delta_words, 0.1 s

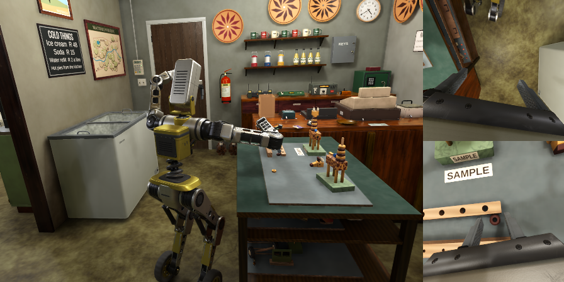R 403 580 1598, 50 86 1, 1 1 -100, 47. L -131 266 1908, 0 100 0, -86 0 52, 110. Base. Camera 635, -1 30 95, 100 5 0

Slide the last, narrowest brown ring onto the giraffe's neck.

R down 10 B500500500
